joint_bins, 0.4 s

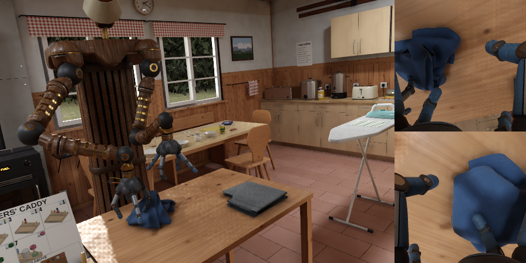R joints 48 59 -117 100 52 -73 -15, 547 -159 871, -1 -1 -100, 17 99 -1, 92, tips 0 -63 179, 146 0 157, 0 49 179, -146 0 157. L joints -95 21 89 117 -23 -115 -64, 500 90 988, 0 0 -100, -50 87 0, 119, tips 0 70 179, 145 0 158, 0 -69 179, -144 0 159. Torso joints 572. Base. Camera 1796 -564 1481, -82 53 -20, 56 82 -10

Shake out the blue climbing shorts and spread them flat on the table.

125 123 126 119 125 133 127 81 128 141 128 128 128 128 128 122 128 128 128 128 128 128 128 128 128 128 128 156 128 128 128 128 128 128 128 128 128 128 128 128 128 128 128 128
